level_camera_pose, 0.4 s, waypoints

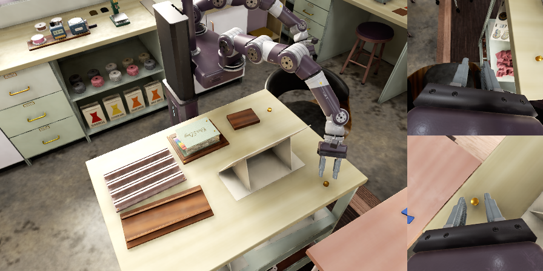R 425 959 663, -14 77 -63, -98 -1 21, 41. L 483 906 1262, 22 74 -63, -95 1 -31, 30. Base. Camera 1011, -4 73 68, 100 6 0
R606740416486577437402499521041 L621727566522574437405501469030 B500500500

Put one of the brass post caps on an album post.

R607746412
